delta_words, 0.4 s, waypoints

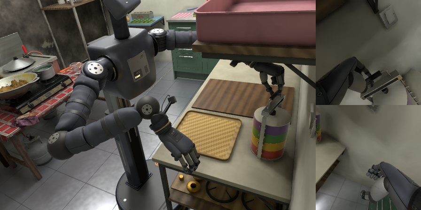R 8 588 541, 0 100 0, 80 0 -60, 47, tips 15 16 124, 21 78 125, 4 79 125, -12 79 122, -28 81 109. L 397 524 794, 23 93 -28, -66 36 65, 4, tips 15 -32 124, 16 -57 126, 7 -45 63, -10 -43 56, -22 -42 51. Base. Camera 833, -8 55 83, 99 14 0

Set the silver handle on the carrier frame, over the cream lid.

R right 0 open 1t500500500i500500500m500500500r500500500l500500500 L left 1 down 3 near 1 tipaway 0 close 4t502485495i503515495m500500500r500500500l501501501 B500500501
